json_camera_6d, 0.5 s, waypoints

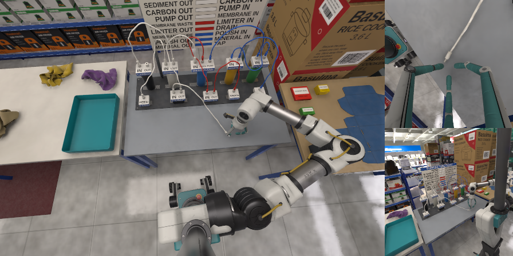R 249 24 979, 1 35 94, 80 -57 21, 32, tips 0 -22 199, 20 11 200, -19 11 200. Base. Camera 1741, -1 -36 -93
{"arm": {"position": [0.249, 0.024, 0.979], "rotation": [-0.603, -0.744, 0.287, 0.797, -0.567, 0.208], "gripper": 0.032, "thumb": [0.000, -0.022, 0.199], "index": [0.020, 0.011, 0.200], "middle": [-0.019, 0.011, 0.200]}, "base": [0.000, 0.000, 0.000]}

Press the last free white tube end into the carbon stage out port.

{"arm": {"position": [0.224, 0.028, 1.027], "rotation": [-0.603, -0.753, 0.264, 0.797, -0.565, 0.212], "gripper": 0.032, "thumb": [0.000, -0.022, 0.199], "index": [0.020, 0.011, 0.199], "middle": [-0.019, 0.011, 0.200]}, "base": [0.000, 0.000, 0.000]}
